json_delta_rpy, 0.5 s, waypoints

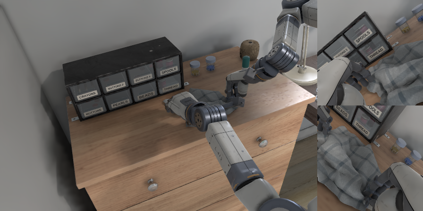R 368 -211 21, 12 7 -99, 76 -65 5, 0, tips 15 44 122, 20 55 126, 4 50 124, -13 48 122, -28 50 109. L 517 -122 25, 24 -35 -91, -56 71 -42, 41, tips 15 -21 124, 21 -78 126, 4 -77 125, -12 -75 122, -28 -77 109. Camera 386 472 558, 26 -74 -62, -96 -24 -12

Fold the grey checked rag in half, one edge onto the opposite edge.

{"right": {"position": {"x": 0.4, "y": -0.1, "z": -0.5}, "thumb": {"thumb_x": 2.9, "thumb_y": 17.3, "thumb_z": -7.9}, "index": {"index_x": -0.6, "index_y": -15.3, "index_z": -6.2}, "middle": {"middle_x": 0.5, "middle_y": -3.6, "middle_z": -1.8}, "ring": {"ring_x": 0.0, "ring_y": -0.1, "ring_z": 0.0}, "little": {"little_x": 0.1, "little_y": 0.0, "little_z": 0.0}}, "left": {"position": {"x": -2.1, "y": 2.0, "z": -4.6}, "rotation": {"roll": 0.0, "pitch": 0.0, "yaw": -2.4}, "grip": 0.35, "thumb": {"thumb_x": -0.1, "thumb_y": 0.3, "thumb_z": 0.0}, "index": {"index_x": 0.0, "index_y": 4.8, "index_z": -0.6}, "middle": {"middle_x": 0.0, "middle_y": 4.4, "middle_z": 0.1}, "ring": {"ring_x": 0.0, "ring_y": 1.8, "ring_z": 0.0}, "little": {"little_x": -0.1, "little_y": 2.6, "little_z": 0.0}}}
